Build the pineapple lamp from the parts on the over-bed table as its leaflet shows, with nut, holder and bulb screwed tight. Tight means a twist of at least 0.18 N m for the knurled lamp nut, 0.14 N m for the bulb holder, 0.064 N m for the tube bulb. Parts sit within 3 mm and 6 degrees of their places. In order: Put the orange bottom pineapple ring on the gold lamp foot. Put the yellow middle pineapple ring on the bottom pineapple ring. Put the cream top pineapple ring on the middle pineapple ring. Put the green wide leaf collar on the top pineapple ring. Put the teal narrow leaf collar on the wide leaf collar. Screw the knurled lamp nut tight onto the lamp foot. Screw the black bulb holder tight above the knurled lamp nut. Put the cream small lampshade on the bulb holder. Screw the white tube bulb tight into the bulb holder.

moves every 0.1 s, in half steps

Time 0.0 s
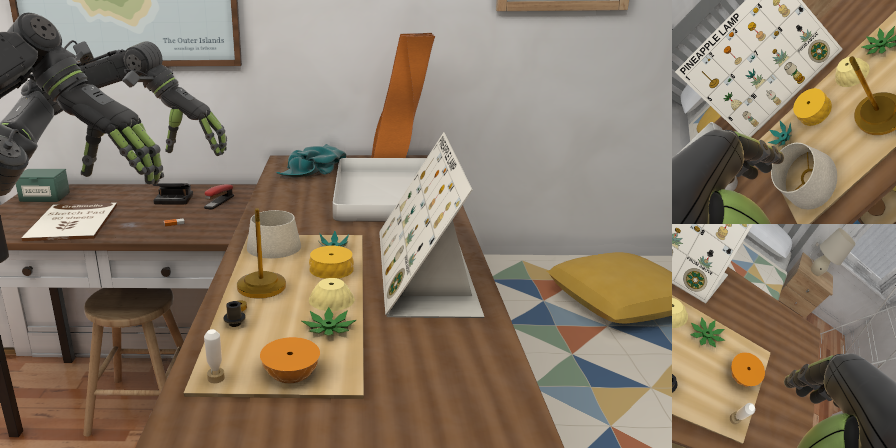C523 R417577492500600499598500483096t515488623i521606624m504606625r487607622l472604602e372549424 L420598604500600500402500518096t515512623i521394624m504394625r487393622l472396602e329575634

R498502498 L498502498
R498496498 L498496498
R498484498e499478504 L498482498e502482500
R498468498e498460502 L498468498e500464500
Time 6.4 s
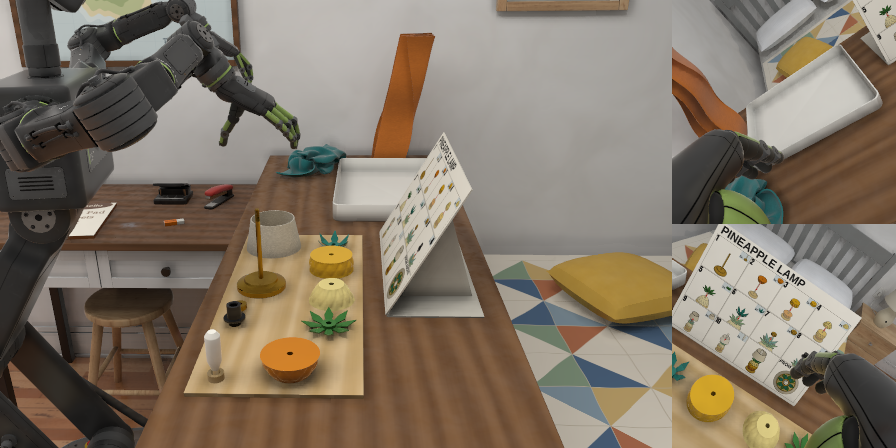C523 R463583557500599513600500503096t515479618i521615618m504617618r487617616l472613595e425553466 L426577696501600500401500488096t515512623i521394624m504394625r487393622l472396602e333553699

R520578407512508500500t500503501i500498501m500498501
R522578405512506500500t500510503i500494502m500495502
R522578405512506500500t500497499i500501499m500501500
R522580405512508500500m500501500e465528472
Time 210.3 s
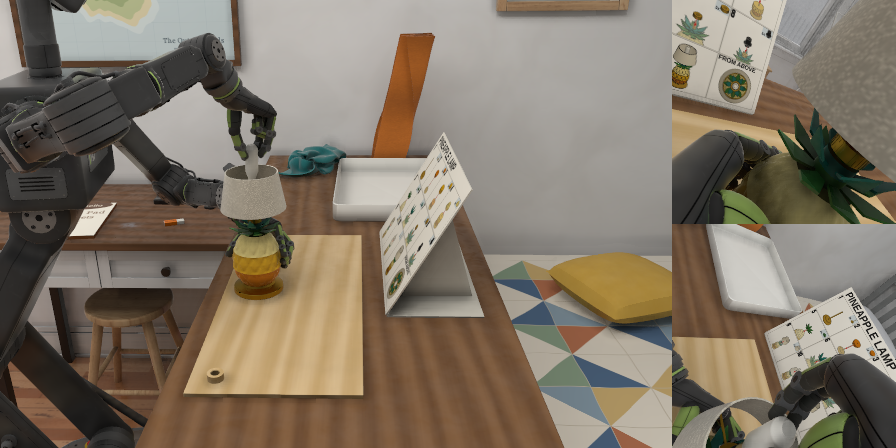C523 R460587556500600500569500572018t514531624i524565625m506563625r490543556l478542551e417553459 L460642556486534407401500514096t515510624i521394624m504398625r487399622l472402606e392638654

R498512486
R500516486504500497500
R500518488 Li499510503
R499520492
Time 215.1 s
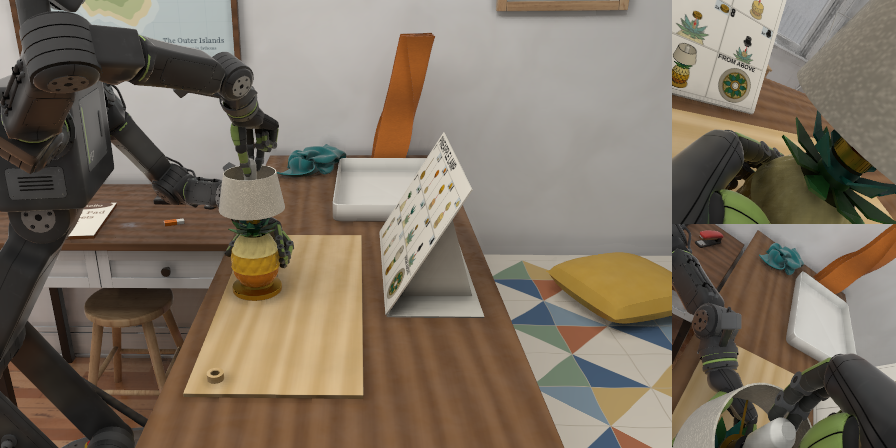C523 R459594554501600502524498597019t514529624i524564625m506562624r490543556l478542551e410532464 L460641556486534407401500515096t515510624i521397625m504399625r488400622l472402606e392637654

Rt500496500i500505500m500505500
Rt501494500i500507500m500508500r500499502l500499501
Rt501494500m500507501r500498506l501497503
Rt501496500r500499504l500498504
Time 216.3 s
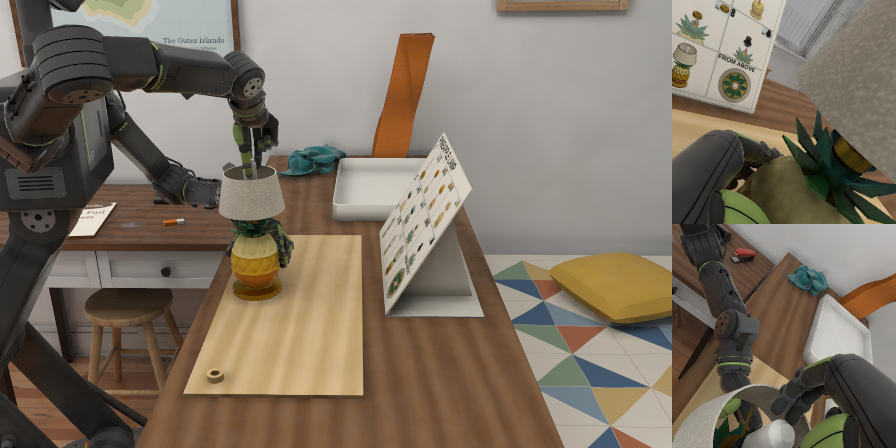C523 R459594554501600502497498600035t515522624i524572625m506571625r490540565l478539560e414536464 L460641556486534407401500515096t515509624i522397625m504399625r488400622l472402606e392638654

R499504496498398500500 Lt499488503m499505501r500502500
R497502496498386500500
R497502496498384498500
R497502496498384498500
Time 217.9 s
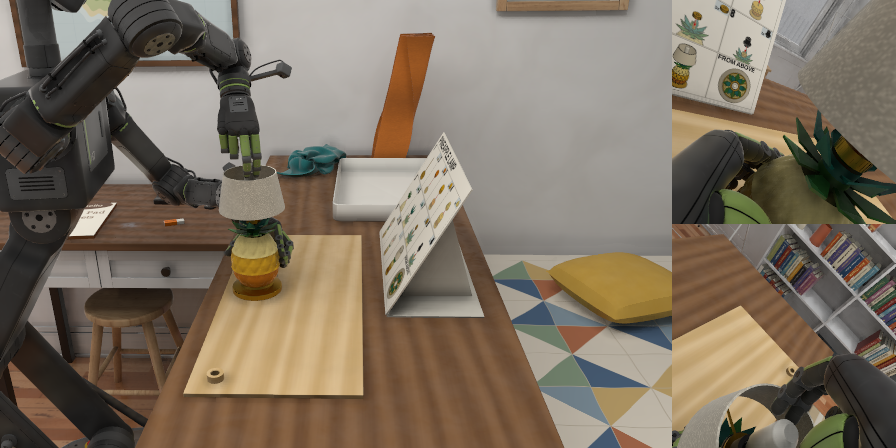C523 R459594554500600500533500406035t515522624i524572625m506571625r490540566l478539560e428525503 L460641556486534407401500515096t515510624i522397625m504399625r487400622l472402606e392638654

R503500493500386498500e481482487
R503502493500388500500
R501500494500384500500
R501500494500386498500
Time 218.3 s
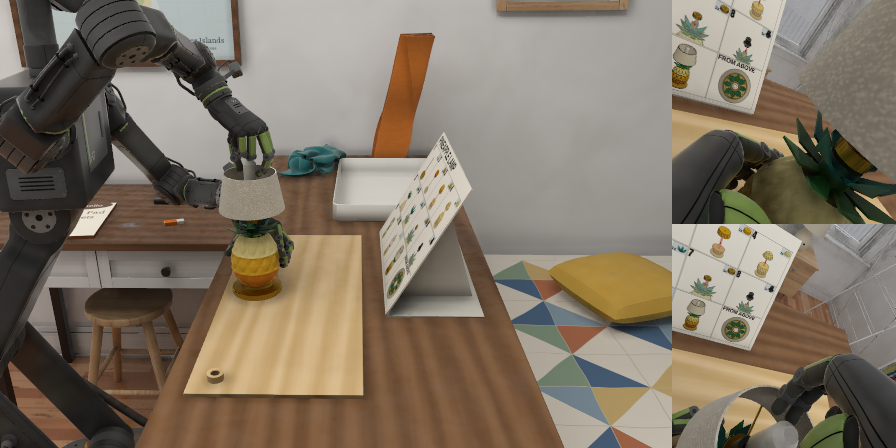C523 R459594554500600500593500463035t515522624i524572625m506571625r490540566l478539560e423527485 L460641556486534407401500515096t515511623i521396625m504399625r487400622l472402606e392638654

R501500496502386498500
R503500495502390500500
R503500493500396500500
R503502493500404500500e503528483
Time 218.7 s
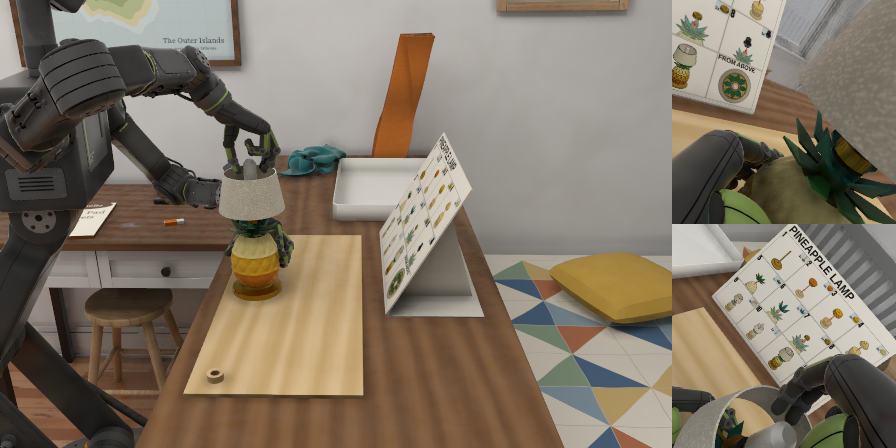C523 R459594554500600499594500534035t515522624i524572625m506571625r490540566l478539560e417541464 L460641556486534407401500515096t515511623i521396625m504399625r487400622l472402606e392638654

R501502494502416500500
R501500496502436500500
R501500496502468500500
hold
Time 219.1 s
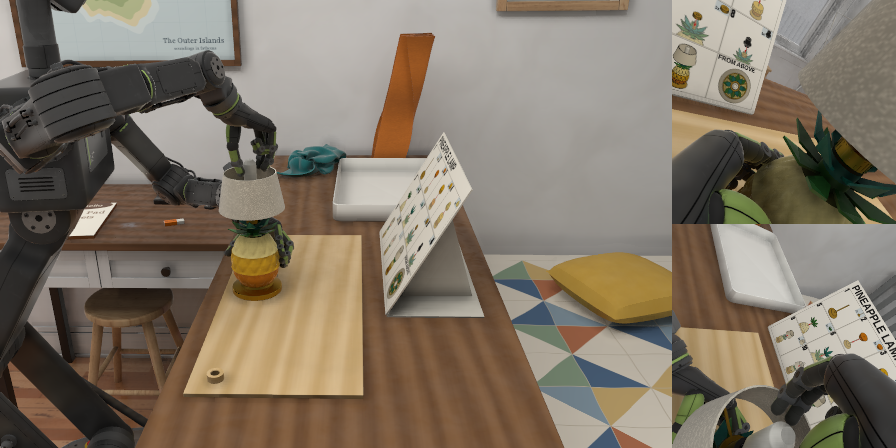C523 R459594554501600500569499573035t515522624i524572625m506571625r490540566l478539560e414548458 L460641556486534407401500515096t515511623i521396625m504399625r487400622l472402606e392638654

hold
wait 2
R501502492500500502500t500505500i500497500m500495500
R498502490t500503500m500498500
Rt501506499i500498500m500497499r500500499l501500499
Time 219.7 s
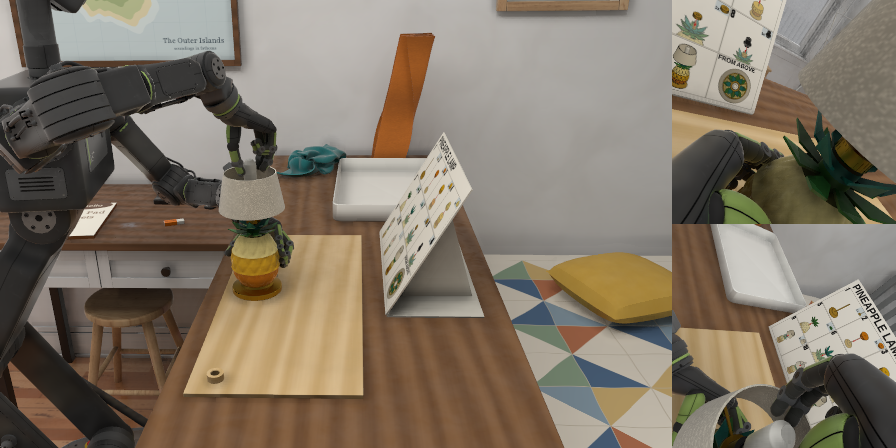C523 R459594554500600500569500572029t515525624i524570625m506569625r490540566l478539560e414549457 L460641556486534407401500515096t515511623i521396625m504399625r487400622l472402606e392638654

R499500492t500504500i500497500m500496500r500499500l501500500
Ri500496500r500499500
R501500494500506500500t500502500m500496500r500500501
R501500494500532500500t500498500i500496500m500496500
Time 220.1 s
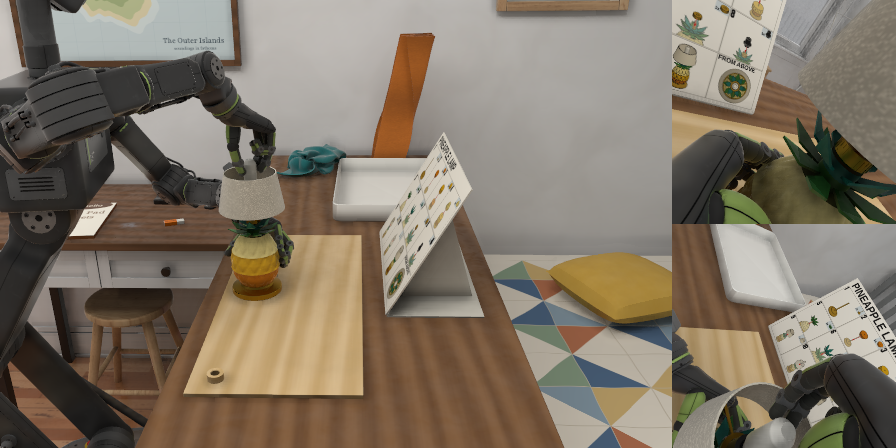C523 R459594554500600500570500571022t515528624i524566625m506565625r490540566l479539560e414549457 L460641556486534407401500515096t515511623i521396625m504399625r487400622l472402606e392638654

R499502494500560500500i500496500r500501500
R499502496500580500500e544418588
R499502494500592500500t501506499i499499500m500499499r500500499
R499500494500602500500t501512498i499498499m500497498r500500497l500500498
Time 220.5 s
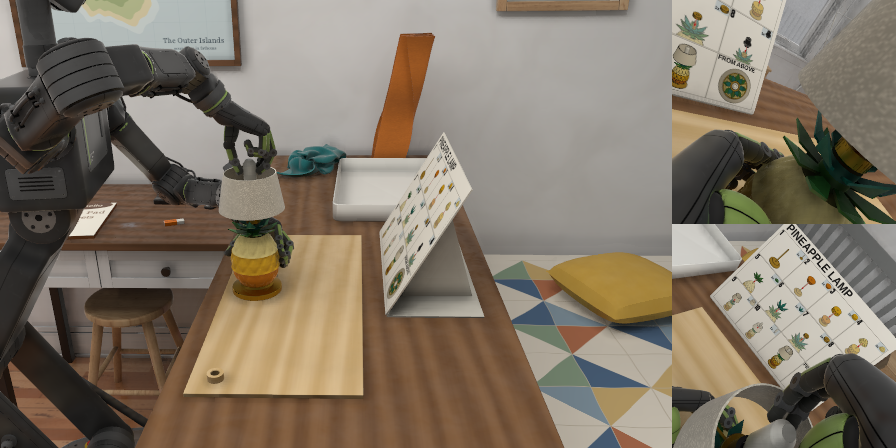C523 R459595554500600500597500524021t515526624i524563625m506562625r490540566l479539560e417539465 L460641556486534407401500515096t515511623i521396625m504399625r487400622l472402606e392638654

R501500494500610502500t501515496i499496498m500495497l500500497e555412653
R501500494500616502500t501513497i499494498m500495498r500500497
R501500494500618500500t502513496i499493498m500494498r500500497l501500497e544436669
R501500494498616500500r500500497
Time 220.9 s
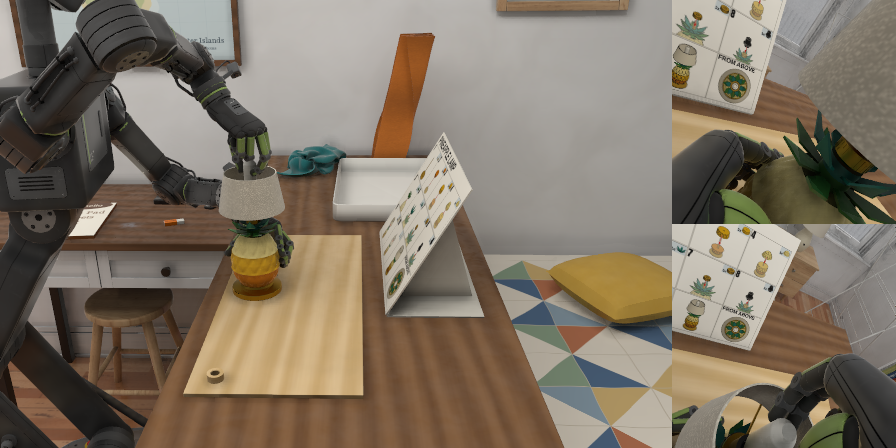C523 R459595553500600501583500444018t514529624i523563625m506561624r490540562l479539557e424527486 L460641556486534407401500515096t515511623i521396625m504399625r487400622l472402606e392638654

R499500494498618500500i499495499r500500497l501501498
R499500494500618502500t503515497m500496499r500500497l500500498e528492637 Lt498486503i499504501m501504500r501502500
R499500494500618502500l500500498
R499500494500618502500r500501497l500500498
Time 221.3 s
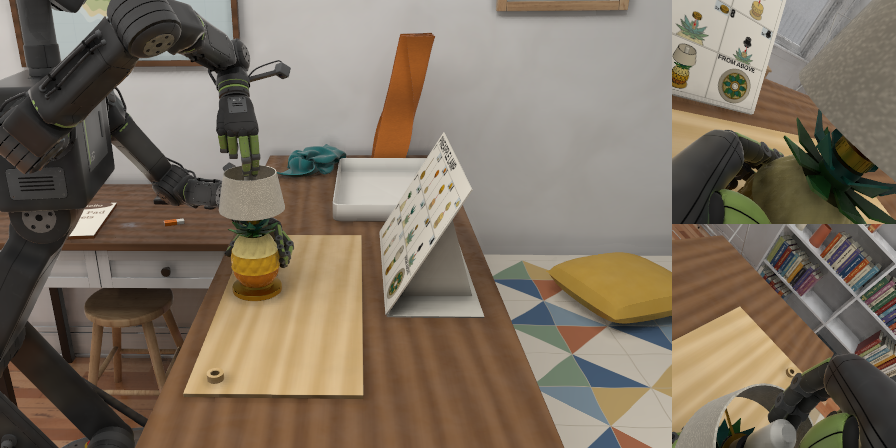C523 R459595553501600500511500401018t514528624i523563625m506561625r490540559l479539554e429525504 L460641556486534407401500514096t515510624i521396625m504399625r488400622l472402606e392638654

R499502496500616502500e523518587
R499502496500616502500
R499502496502616502500t503514496m499495498r499501499l500501499
R499502496502616502500
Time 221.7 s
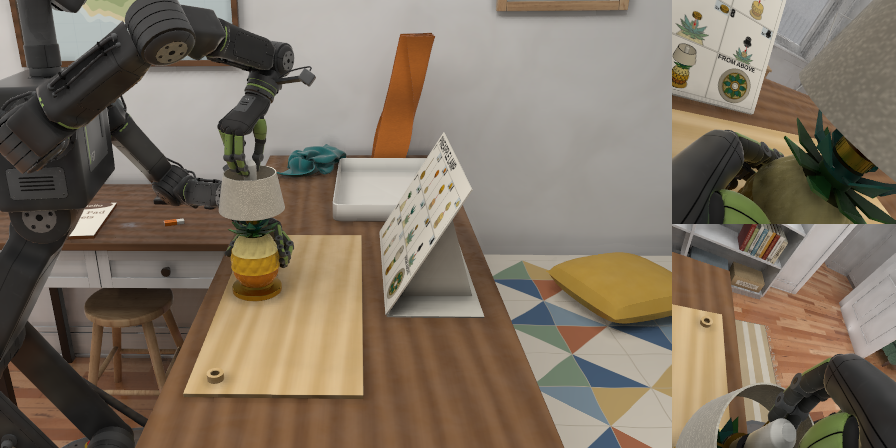C523 R458595554501600499432500427018t514529625i523563625m506561625r490541557l479540552e433529508 L460641556486534407401500514096t515510624i521396625m504399625r488400622l472402606e392638654

R499502496502618502500e517524507
R499502496502618502500i500494498r500501499l500501499
R499502496504618501500e503514471
R499502496504618499500e496516452
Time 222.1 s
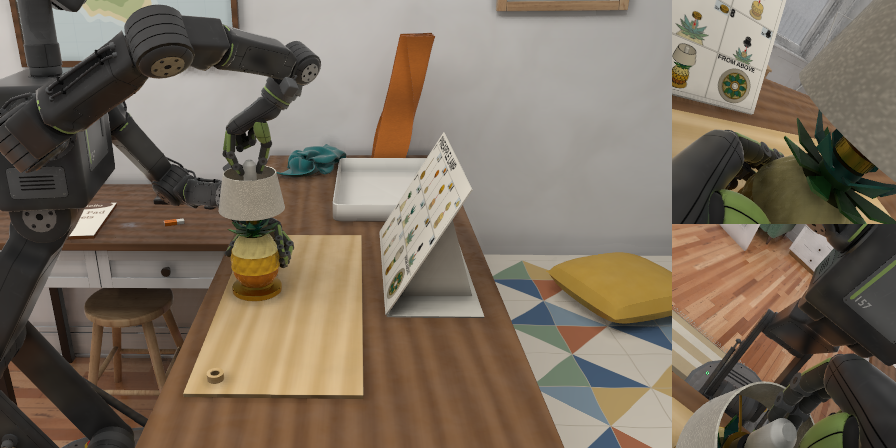C523 R459595554501600499400501504018t514529624i524563625m505561625r490542556l478541551e433533498 L460641556486534407401500514096t515510624i521396625m504399625r488401622l472402606e392638654

R499502496504618501500e489518439 Lt497487503r500503501
R501502496504618501500e477508437
R501502496504620501500e467500439
R501502496504618501500e460494444 Lt498486503r500501500
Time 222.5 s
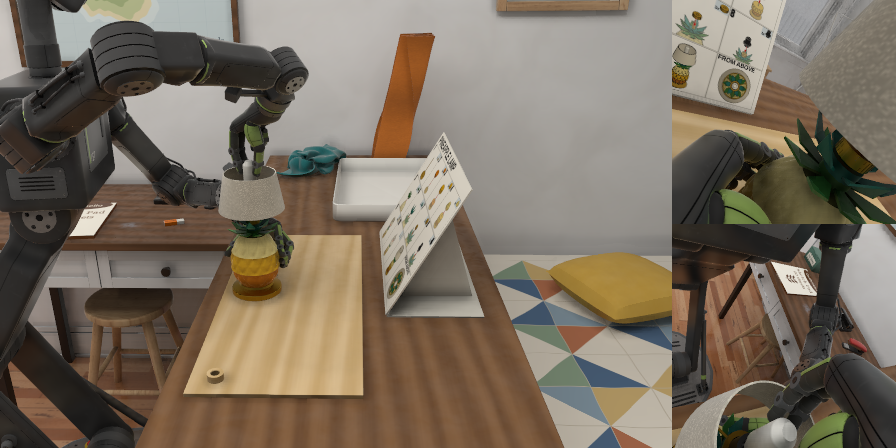C523 R459595554501600499438502579017t514529624i524563625m505561625r490542556l478541551e426537477 L460641556486534407401500514096t515511623i521396625m504399625r488401622l472402606e392638654

R501500496504618499500e454476459
R501500496504606499500e458464483
R500500498504592499500
R500500498504560499500
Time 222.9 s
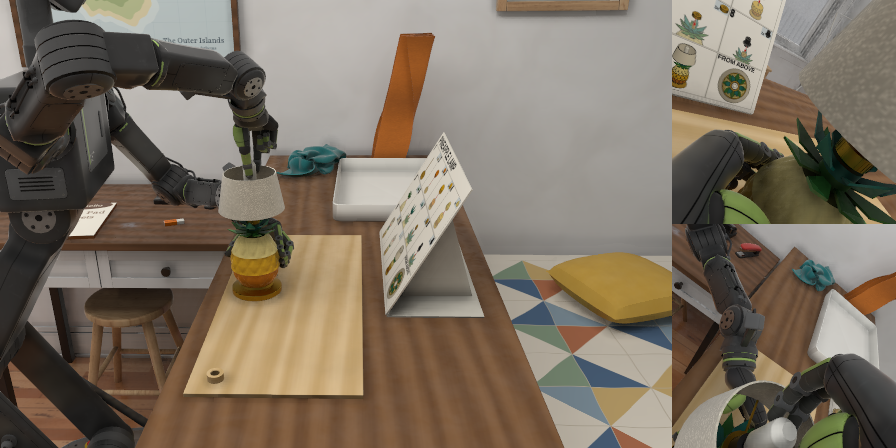C523 R459595554500600499512501599017t514530624i524563625m505561625r490542556l478541551e413534465 L460641556486534407401500514096t515510624i521396625m504399625r488401622l472402606e392638654

R500500498504526499500
hold
hold
Rt503509498i499496499m500496499r500501500
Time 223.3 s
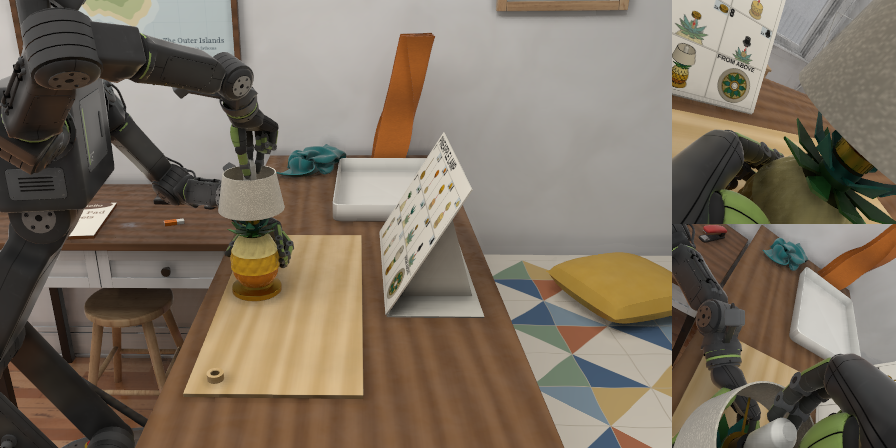C523 R459595553500600500523500597017t514529624i524563625m505561625r490542556l478541551e410531465 L460641556486534407401500515096t515510624i521397625m504399625r488401622l472402606e392638654

Rt501503500i500499500m500499500r500501500
Rt500499500i500501500m500501500r500499500
Rt500497500i500504500m500504500r500499500
Rt500495500i500506500m500507500
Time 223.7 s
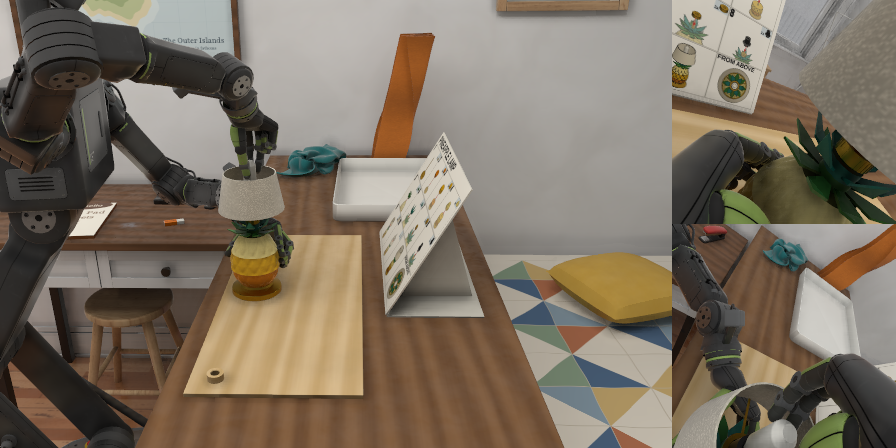C523 R459595554500600500523500597023t514526625i524565625m505564625r490542556l478541551e410531465 L460641556486534407401500515096t515510624i521397625m504399625r488401622l472402606e392638654

Rt501493499i500507500m500510500r500499502l501498503
Rm501507500r500499506l500498505
Rt501498500r500499505l500499504
Ri500501500l500500502
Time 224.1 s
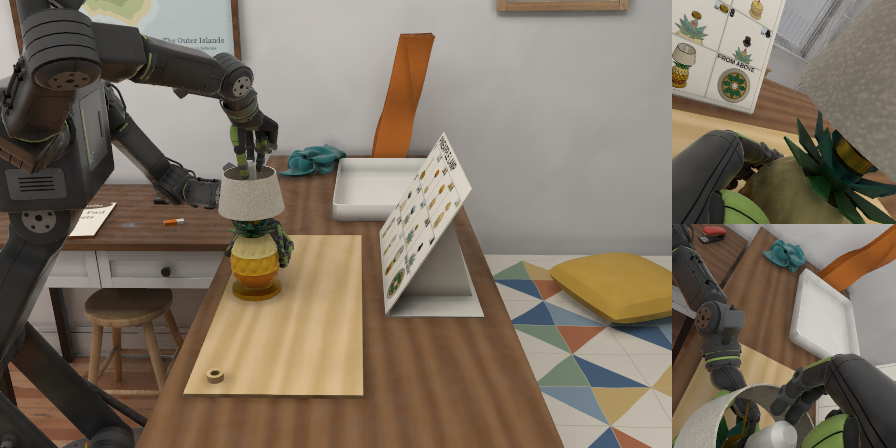C523 R459595554500600500523500597035t515521624i524571625m506572625r490540561l478540555e411531465 L460641556486534407401500515096t515510624i521397625m504399625r488401622l472402606e392638654

Rr500500502l501500502 Lt499487503i500504501m499504500r500503501
Rr500500502
R501498494l500500502
R501498494500494500500r500500502l500500502 Lr500501500
R501500496500466500500r500500502
R499502494500436500500r500500502l500500502
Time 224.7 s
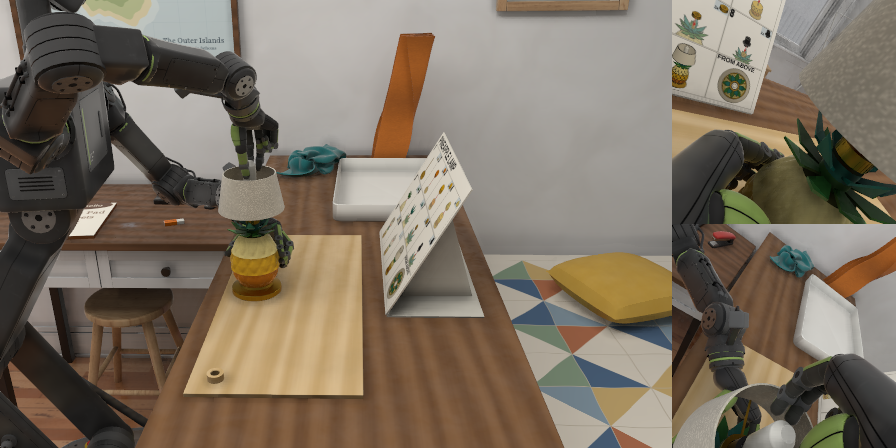C523 R459595554500600500513500599035t515521624i524571625m506572625r490540564l478539558e413534465 L460641556486534407401500515096t515510624i521397625m504399625r488400622l472402606e392638654

R499502494498408500500r500500502
R499502496498392498500
R498502498500386500500
R497502496500384500500
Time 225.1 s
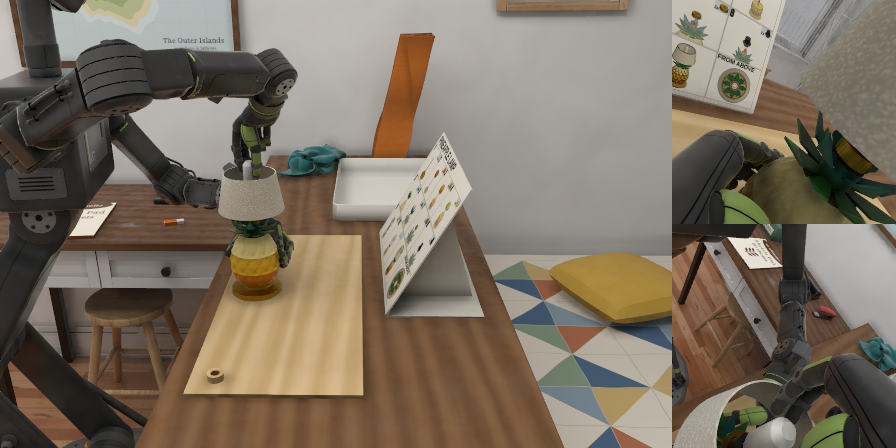C523 R459595554501600500442500581035t515521624i524571625m506572625r490540566l478539559e427543474 L460641556486534407401500515096t515511624i521397625m504399625r488401622l472402606e392638654

R497502496500382500500
R497504496498384500500
R497504494498384498500e547492630
R497502494498384498500e530480625
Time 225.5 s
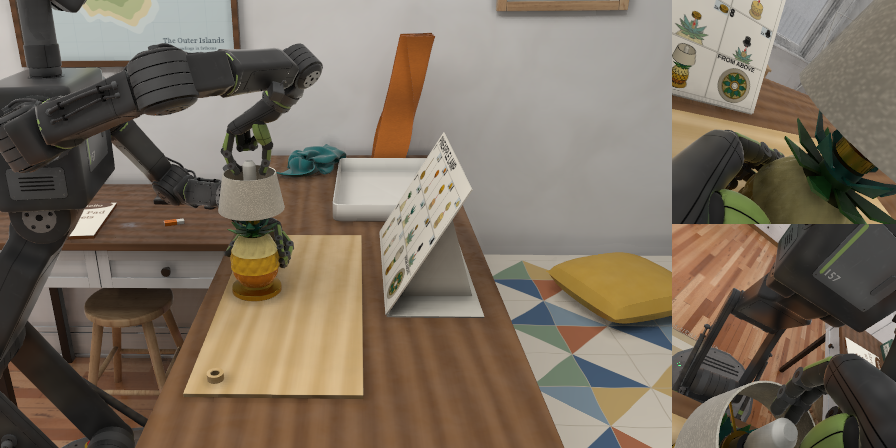C523 R459595554500600501400500507035t515521624i524571625m506572625r490540566l478539559e437546491 L460641556486534407401500515096t515511624i521397625m504399625r488401622l472402606e392638654

R497500494498384498500e510450626
R499502494498384498500e489428624
R499500494497384496500e482434605
R499502492500384498500e485458578
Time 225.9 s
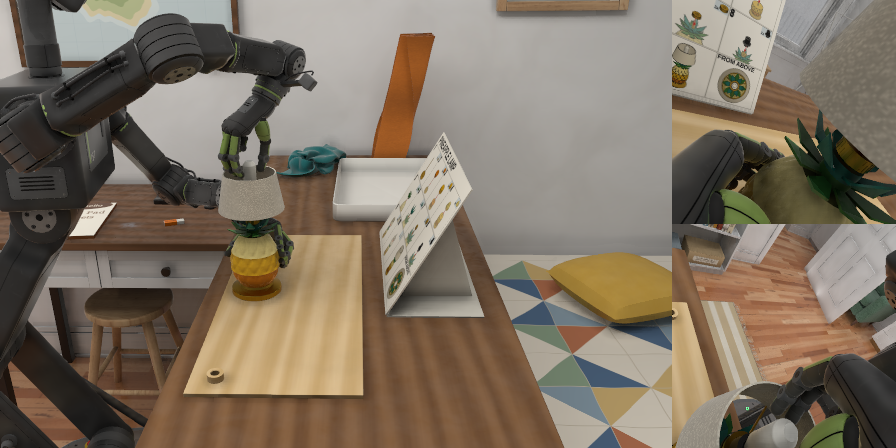C523 R458595554500600501430501429035t515521624i524571625m506572625r490540566l478539559e436534505 L460641556486534407401500515096t515510624i521397625m504399625r488401622l472402606e392638654

R501500492500386498500e491474554
R503500491500384498500e481464544
R501500494500386498500e466446540
R499500494498386498500e468452524
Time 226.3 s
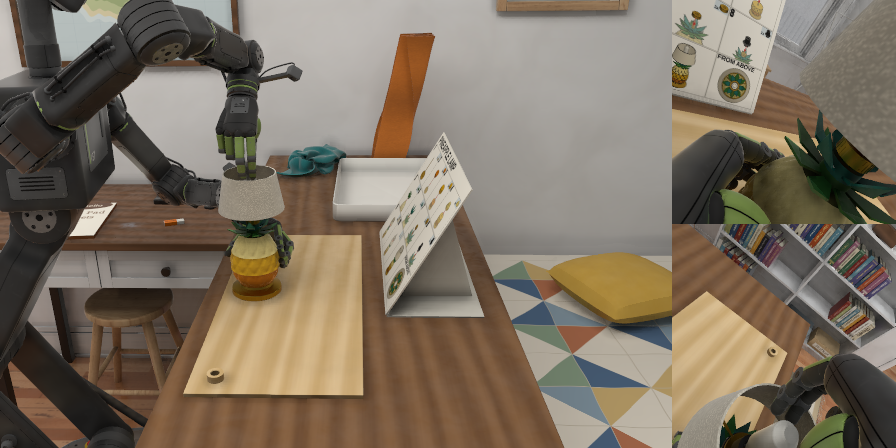C523 R459595553500600501508501400035t515521624i524571625m506572625r490540566l478539559e430526504 L460641556486534407401500515096t515511624i521397625m504399625r488401622l472402606e392638654

R501500494500384498500
R503502493500386500500e488492476
R503502493500386500500e495510460
R501500496500386498500
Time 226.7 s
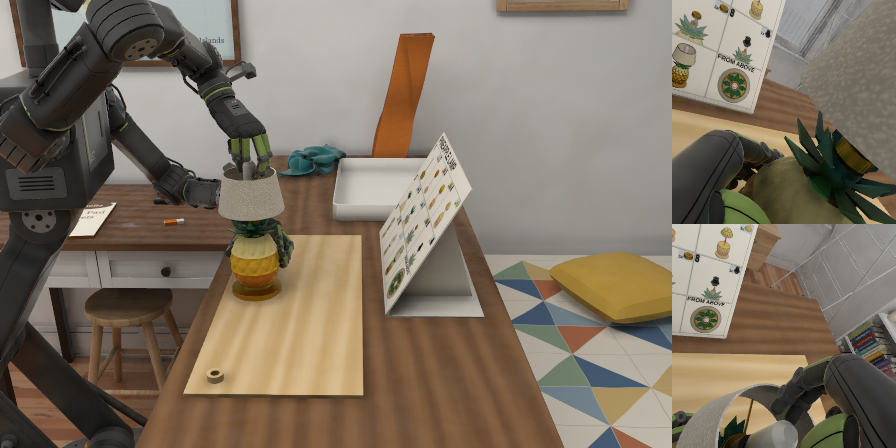C523 R459595553500600500581500442035t515521624i524571625m506572625r490540566l478539559e424526488 L460641556486534407401500515096t515510624i521397625m503399625r488400622l472402606e392638654

R501500496502384498500
R501500496502386498500
R503500493500392500500
R503502493500398500500e495532472 Li499503501m501504501
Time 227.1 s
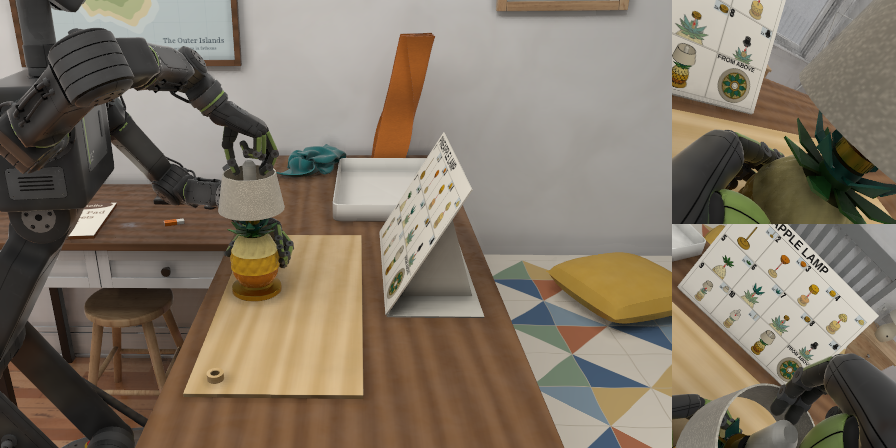C523 R459595554500600499597500523035t515521624i524571625m506572625r490540566l478539559e418540465 L460641556486534407401500515096t515510624i521397625m503399625r488400622l472402606e392638654

R503502495502408500500
R501500496502422500500
R501500496502450502500
R503502495502480502500
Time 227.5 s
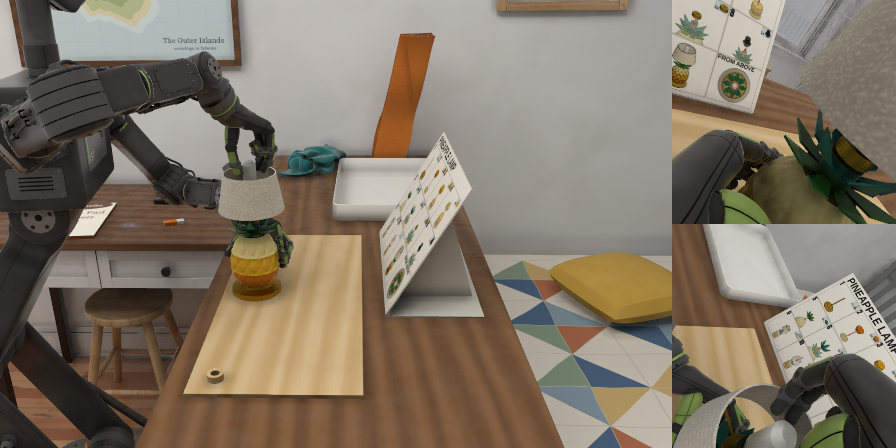C523 R459595554501600500570499571035t515521624i524571625m506572625r490540566l478539559e414549457 L460641556486534407401500515096t515510624i521397625m504399625r488400622l472402606e392638654

hold
R501500494500500500500
hold
Rt500504500i500497500m500497500
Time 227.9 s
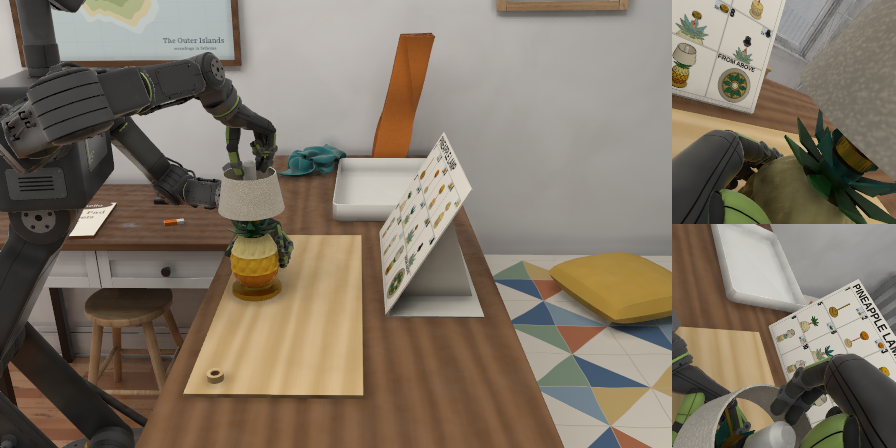C523 R459595554501600500569499572035t515521624i524571625m506572625r490540566l478539559e414549457 L460641556486534407401500515096t515510624i521397625m504399625r488400622l472402606e392638654

R499502492t500506500i500495500m500495500
R496502490t501506499i499498500m500498499r500500499
Rt500505500i500496500m500495500r499500500
Rt500504500i500496500m500496500
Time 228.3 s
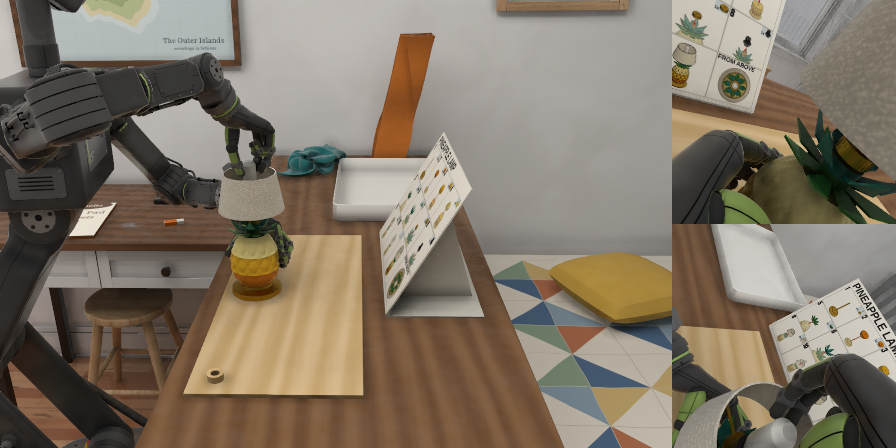C523 R459595553501600500569499572025t515527624i524568625m506568625r490540566l478539559e413549457 L460641556486534407401500515096t515510624i521397625m504399625r488400622l472402606e392638654

hold
R501500494500502500500t500499500i500496500m500496500
R501502494500524500500t500504499i499499500m500499500r501500500
R501502494500554502500t501510497i499497499m500497498r501500498l501500498 Lt497488503i500503501m500506501r500503501
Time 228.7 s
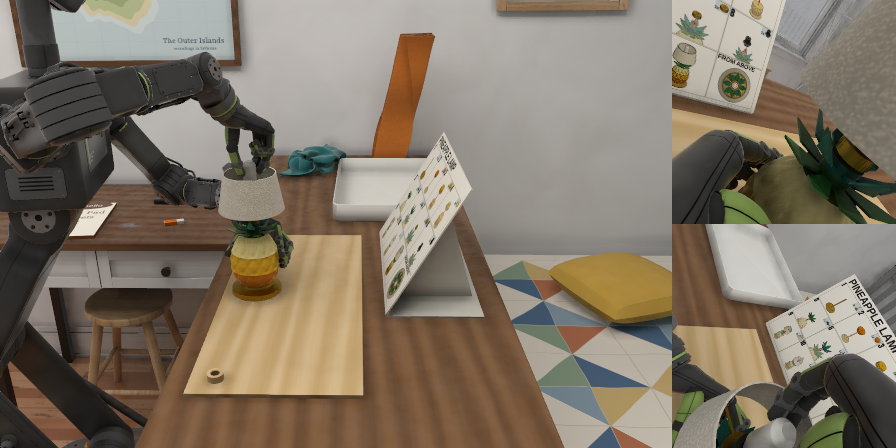C523 R459595553501600500574499567021t515528624i524564625m506563625r490540566l478539560e414548457 L460641556486534407401500515096t515510624i521397625m504399625r488400622l472402606e392638654

R499502494500578502500t501515496i499495499m500496498r500500497e543422584
R501500494500592500500i499494498m500495498r500500497l501501497
R501500494500600500500i499493498m499494498r500500497 Li500502501r500501500
R501500494500608500500t502513497r500500497l501500498e557410648
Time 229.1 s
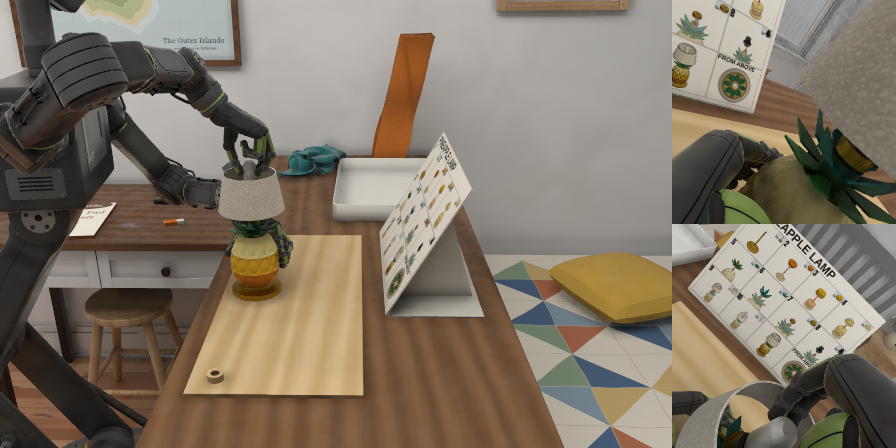C523 R459595553500600500598500519018t514530624i524564625m507563625r490540563l479540557e418538468 L460641556486534407401500515096t515509624i521396625m504398626r488400622l472402606e392638654

R501500494498614500500r500500497l500500498
R501500494498618500500r500500497l500500498e548432670
R501502494498618500500 Li500503501r501503501
R501502492498616500500t502514496r500501497l500501498
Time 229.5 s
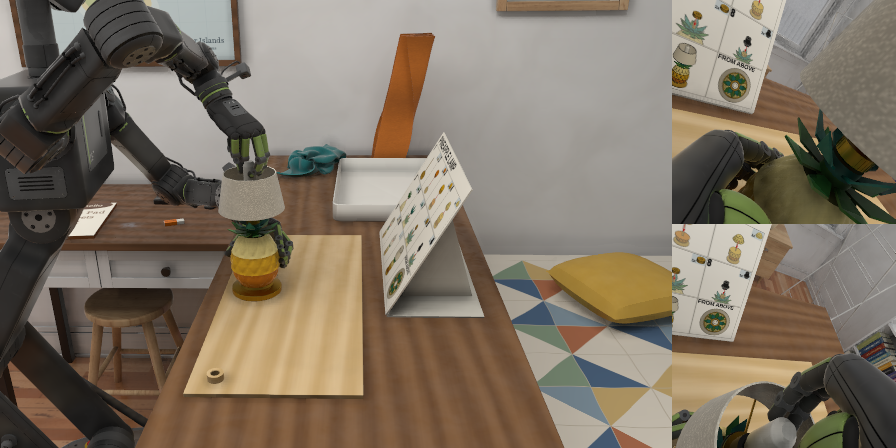C523 R458595553501600501572500431018t514530624i524563625m505562624r490540559l479540554e426527490 L460641556486534407401500515096t515509624i521396625m504398626r488400622l472402606e392638654

R499502492498618502500e531486639
R499502492500616502500e526496623 Lm499506500r500501500
R499502492500618502500m501497499r500501498l500501498e525508607
R497502492500618502500e524518589
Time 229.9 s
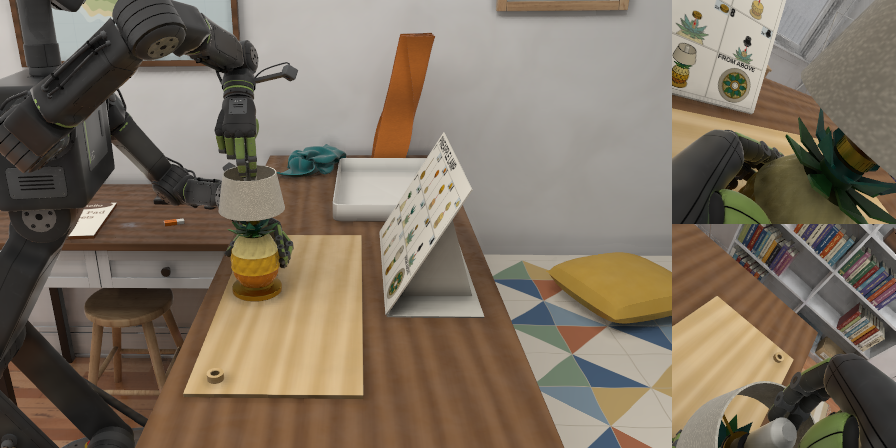C523 R458595553501600501494501400018t514530624i524563625m506562624r490541557l478541552e430526505 L460641556486534407401500515096t515509624i521396625m504398625r488400622l472402606e392638654

R497502494500616502500e521520575
R497502494500618502500r499502499
R497502494501616504500
R499502494503618504500e520528511
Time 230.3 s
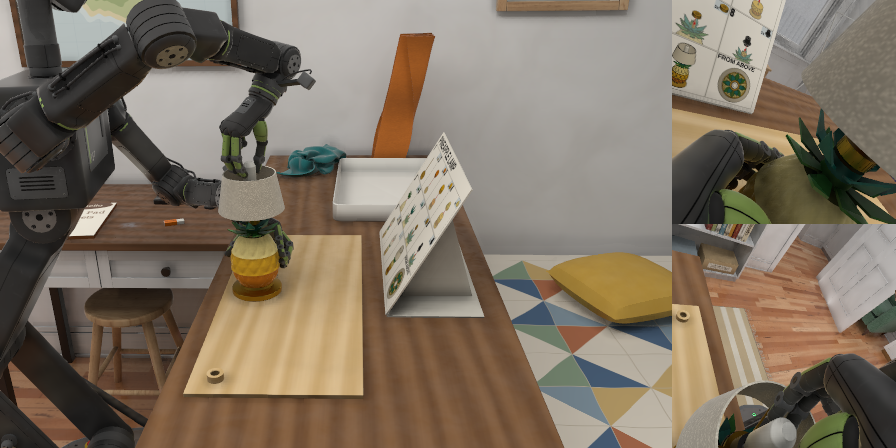C523 R458595553501600500420501440018t514530624i524563625m507562625r490543556l478542551e433530507 L460641556486534407401500515096t515509624i521396625m504398625r488400622l472402606e392638654

R499502494502616502500
R497502494502618502500
R497502496502616502500e497516460
R497502496502616502500e492520443
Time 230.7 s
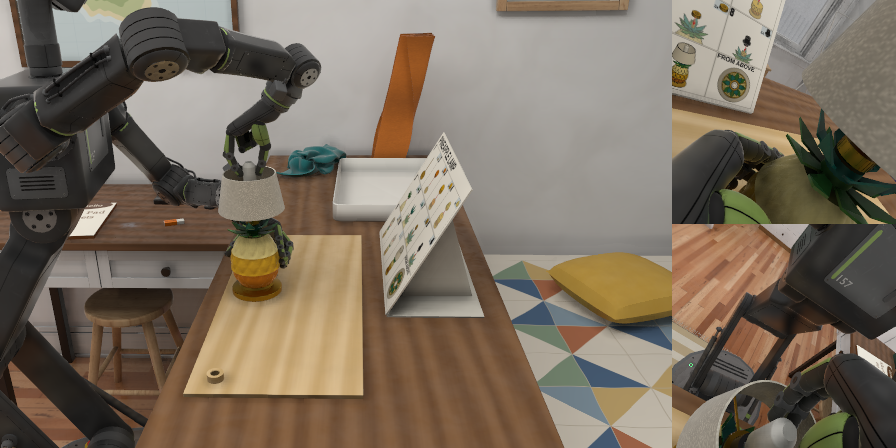C523 R459595553502600499402502522018t514530624i524563625m507562625r490543556l478542551e432534493 L460641556486534407401500515096t515509624i521396625m504398625r488400622l472402606e392638654

R497502496504618501500t504515496e481514436
R499502496504618501500
R499500496504618501500e460488448
R498500498502618502500
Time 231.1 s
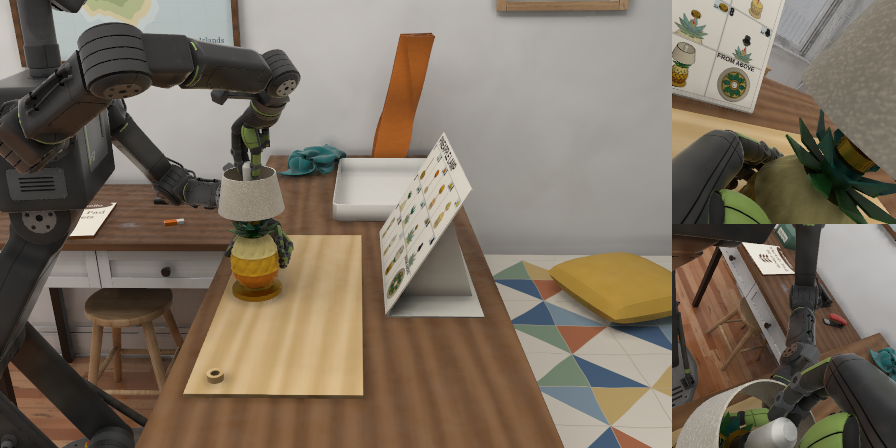C523 R459596553501600499454502589018t514530624i524563625m507563625r490543556l478542551e423537473 L460641556486534407401500515096t515509624i521396625m503398625r488400622l472402606e392638654

R500502498504608501500e453454484
R500500498504592499500e465458500
R500500498504568499500
R500500498504534499500
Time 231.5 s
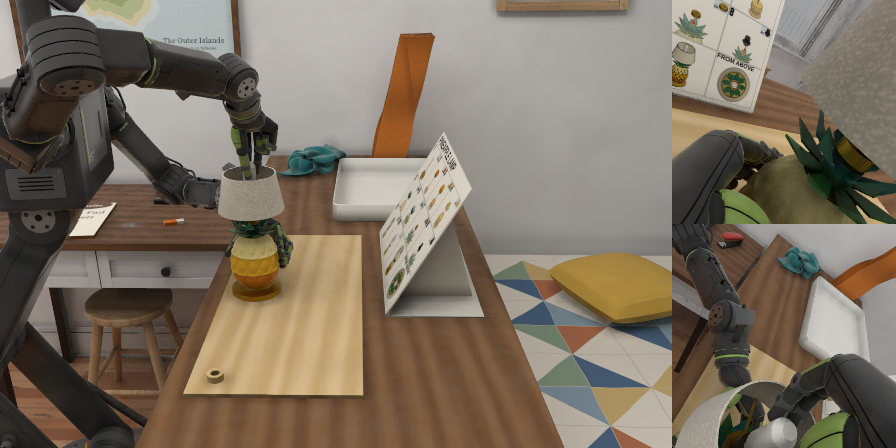C523 R459596553500600499519501598018t514530624i524563625m507563625r490543556l478542551e411533465 L459641556486534407401500515096t515509624i521396625m503398625r488400622l472402606e392638654

hold
Rt505515496m499496499
hold
Rt503508498i499497499m500498499
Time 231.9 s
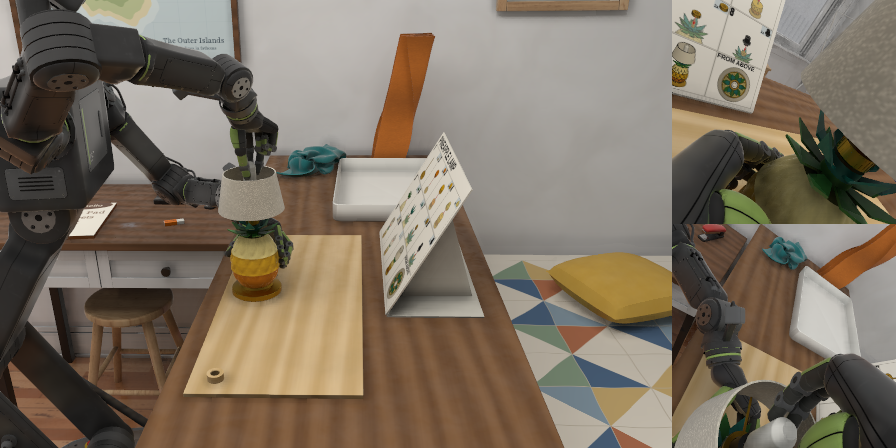C523 R459596553500600500524500597018t515530624i524563625m506562625r490543556l478542551e410532465 L460641556486534407401500515096t515509624i521396625m503398625r488400622l472402606e392638654

Rt500501500i500499500m501500500
Rt499498500i500502500m501502500
Rt499496500i500504500m500504500
R500500498t500493500i500508500m500508500r500499502l500499501 Lt497489502m501506501r500502500
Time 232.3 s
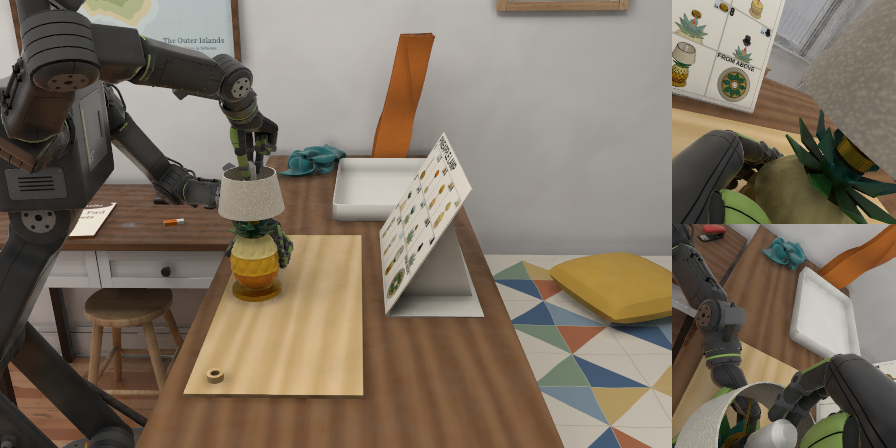C523 R459596553500600500524500597023t514527625i524565625m507564625r490543556l478542551e410532465 L460641556486534407401500515096t515509624i521396625m503398625r488400622l472402606e392638654

Rt501493499i500506500m500508500r500498504l501498503
Rt501496499r501496505l501498506
Ri500501500r500498506l500499503 Lm501507500r500503501
Rt501501500l500500502
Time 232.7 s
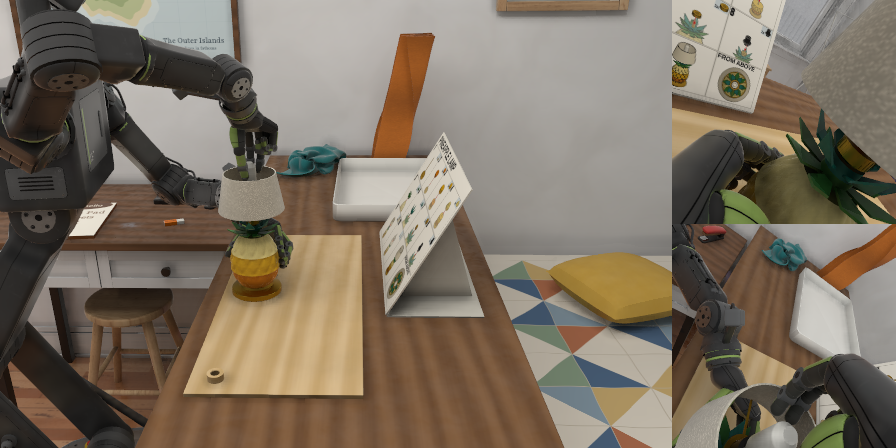C523 R459596554500600500524500597035t514521624i524571625m507572625r490540561l478540556e410532465 L460642556486534407401500515096t515508624i521396625m504398626r488400622l472402606e392638654

Rl500500502
Rr500500502
Rr500500502 Lm500506500r500501500
R499500494500486500500r500500502l500500502
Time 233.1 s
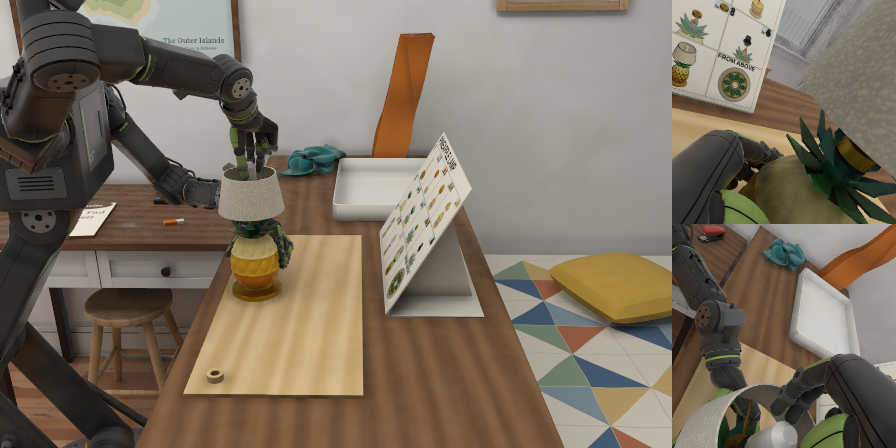C523 R459596553500600500522500597034t515522624i524571625m507572625r490540565l478540558e410532465 L460642556486534407401500515096t515509624i521397625m504399625r488400622l472402606e392638654

R499500494500458500500r500500502
R501500494500428500500 Lt498487503i500505502m500509501l500502501
R501502496500404498500l501499501
R500502498500392498500
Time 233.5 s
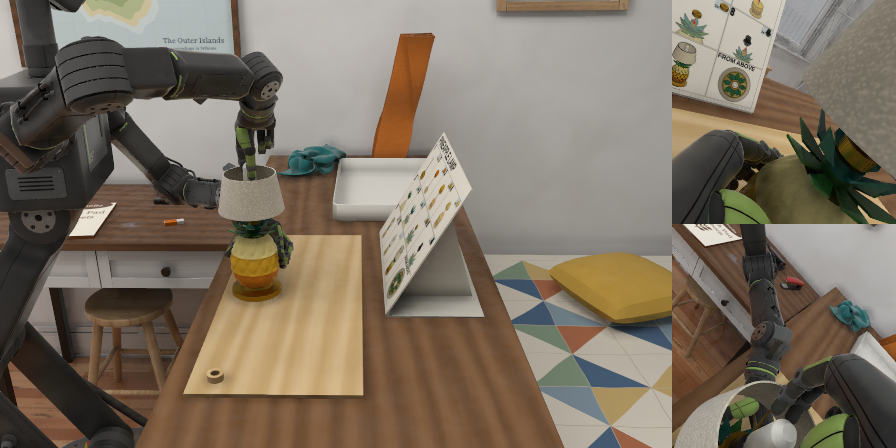C523 R459595553501600500465500594034t515522624i524571625m507572625r490540566l478539559e420541467 L460642556486534407401499515096t515510624i522398625m504399626r488400622l472403606e392638654

R498502498498388500500
R495502497498386500500
R497504494500386500500
R497504494500386500500e557498628
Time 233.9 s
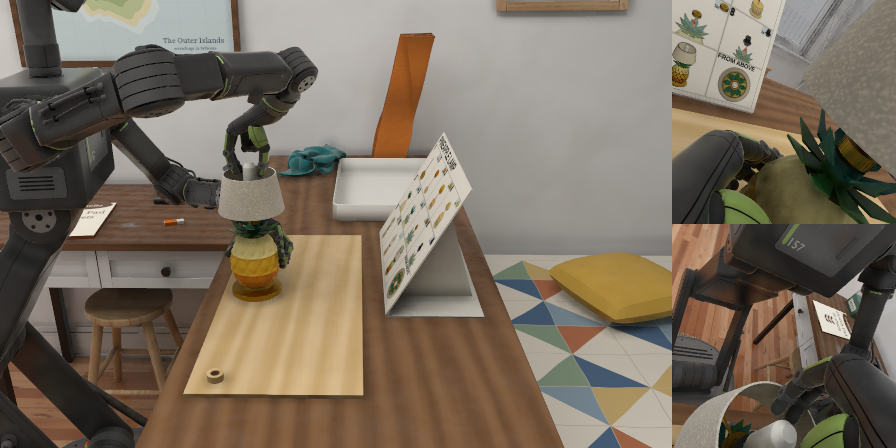C523 R458595553500600501411500546034t515522624i524571625m507572625r490540566l479539560e433546482 L460642556486534407401500515096t515509624i522398625m504399626r488400622l472404606e392638654

R497502494498386498500
R497502494497384496500e528474627
R499502494498386498500e508446625
R499500494498388498500e491430619
